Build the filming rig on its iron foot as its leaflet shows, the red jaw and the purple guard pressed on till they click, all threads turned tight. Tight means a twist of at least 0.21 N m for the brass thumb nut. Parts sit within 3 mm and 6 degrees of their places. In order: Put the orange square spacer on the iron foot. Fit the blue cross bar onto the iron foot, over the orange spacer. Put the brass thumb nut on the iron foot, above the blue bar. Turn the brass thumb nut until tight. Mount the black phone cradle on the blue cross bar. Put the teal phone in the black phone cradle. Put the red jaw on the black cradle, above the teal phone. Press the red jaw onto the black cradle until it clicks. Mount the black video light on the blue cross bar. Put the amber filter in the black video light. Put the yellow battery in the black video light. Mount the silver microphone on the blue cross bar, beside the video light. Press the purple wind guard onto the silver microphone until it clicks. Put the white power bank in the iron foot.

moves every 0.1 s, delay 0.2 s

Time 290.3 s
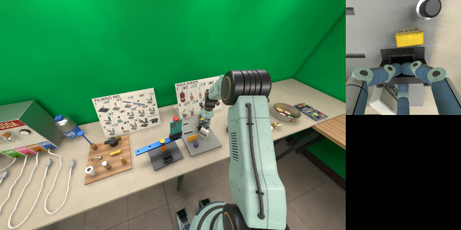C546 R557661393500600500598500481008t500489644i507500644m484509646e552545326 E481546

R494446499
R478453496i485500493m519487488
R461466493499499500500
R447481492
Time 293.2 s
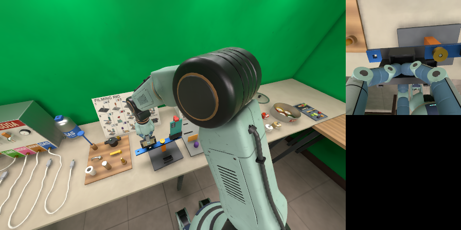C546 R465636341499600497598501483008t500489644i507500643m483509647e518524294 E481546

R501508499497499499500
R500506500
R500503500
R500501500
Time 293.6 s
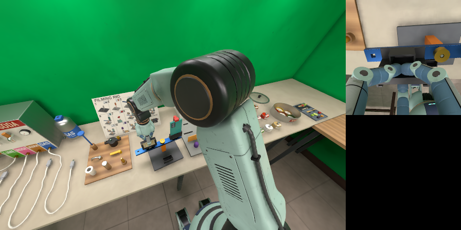C546 R466639341500600494599499484008t500490644i507500643m483509647e516526295 E481546

hold
hold
R500501500
R500503500499500500500
R500504501
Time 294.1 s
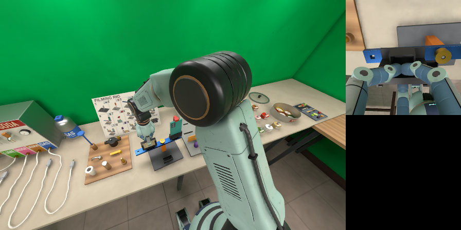C546 R466639341500600494599499484008t500490644i507500643m483509647e516526296 E481546

R500504501
hold
hold
Rt500507496i489498494m514489491
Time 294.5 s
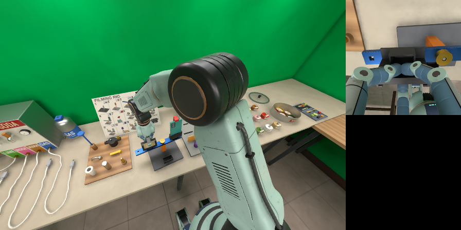C546 R466641341500600493599499484008t500490644i507500643m483509647e515527297 E481546

Rt500502499i496500498m505496498
Rt500499500i501501500m499501500
Rt500497500i503502500m498502500
Rt500495500i504503500m496502500
Rt500487501i515511501m492505499
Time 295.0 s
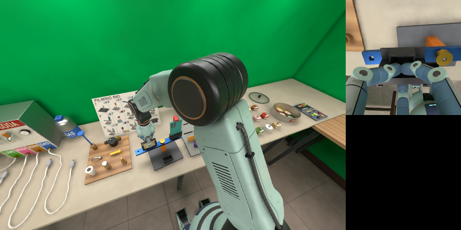C546 R466641341500600493599499484012t500488644i508501644m481510647e515527297 E481546

Rt500488502i514511502m494504499
Rt500492502i510509503m499501500
Ri504504502
hold
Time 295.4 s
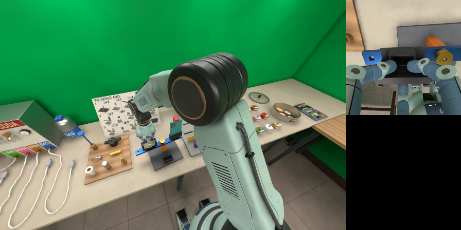C546 R466641341500600493599499484034t500476646i520510645m475514646e515527297 E481546

hold
hold
R500484500i500501500
R502469499500497500500
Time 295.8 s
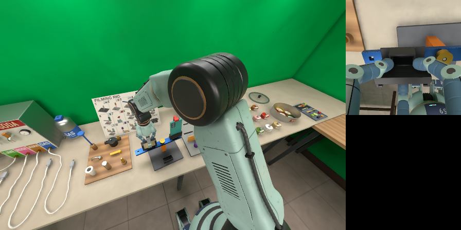C546 R466641341500600493599499484035t500474646i522512646m477513647e515527297 E481546

R513466493500486500500
R527473486500475500500t500504500i496498500m505497500
R541489478501470500500
R551504472501470500500t500504500i496498500m505497500
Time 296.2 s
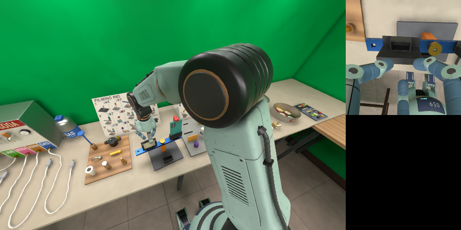C546 R472628338501600494600500504034t500475646i522513646m478512647e523520290 E481546

R555512470500470500500t500501500m503499499
R555513471500470500500t500506498i492495497m508496496
R557513477500468500500t500502499i497498498m504498498
R558514486500465501500t500507497i491495496m510495496
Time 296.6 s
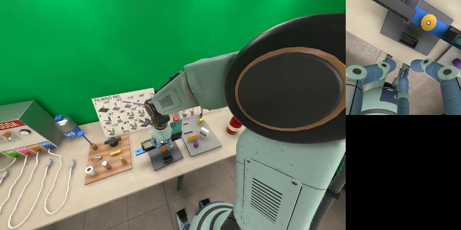C546 R498633325502600497585500553019t500481645i515509645m486508645e535512279 E481546

R554516506500463501500t500501500i499499500m500500501
R548516525500462501500t500505498i493496497m506497497
R537515543500464500500t500497502i505503503m494503503
R529515555500467500500m494503503
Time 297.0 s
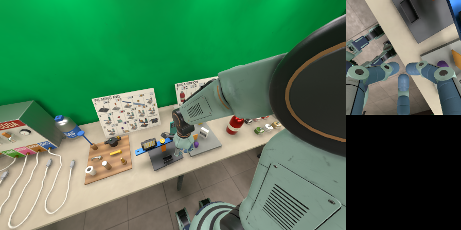C546 R520639330502600499545501589009t500485644i510506643m491506643e541511277 E481546

R523514560501469501500
R522513561501470501500t500498501
R521514560501470501500
R519517555500472501500
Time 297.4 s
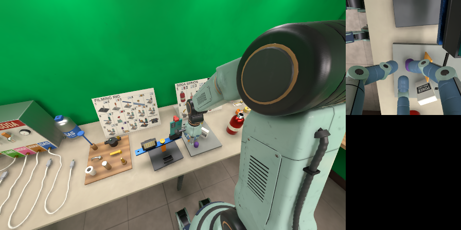C546 R530645355501600499500501600021t500481646i516509646m484509647e540518294 E481546

R513523537501476501500
R505527516501482500500
R500519505501490500500
hold
